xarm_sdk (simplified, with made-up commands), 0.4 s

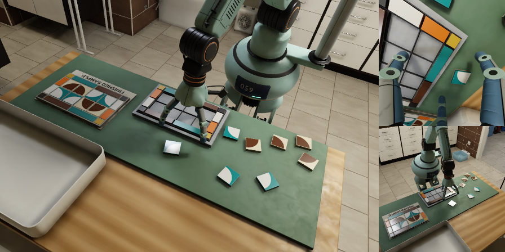R 480 -112 915, 9 1 -100, 100 0 9, 142, tips 0 -79 147, 68 40 147, -68 39 147. Base. Camera 1034 91 1516, -65 -23 -72, -42 90 9
arm.set_servo_cartesian([480.0, -111.6, 915.1, 175.1, -0.7, 89.9])
arm.set_gripper_position(848)
arm.move_thumb(0.0, -79.2, 147.5)
arm.move_index(68.2, 39.6, 147.5)
arm.move_middle(-67.8, 39.5, 147.5)
base.move(0.0, 0.0, 0.0)

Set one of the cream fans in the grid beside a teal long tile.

arm.set_servo_cartesian([479.0, -104.4, 919.1, 175.1, -0.7, 89.4])
arm.set_gripper_position(751)
arm.move_thumb(0.0, -69.1, 146.8)
arm.move_index(60.5, 34.9, 146.7)
arm.move_middle(-60.1, 34.9, 146.7)
base.move(0.0, -0.2, 0.0)
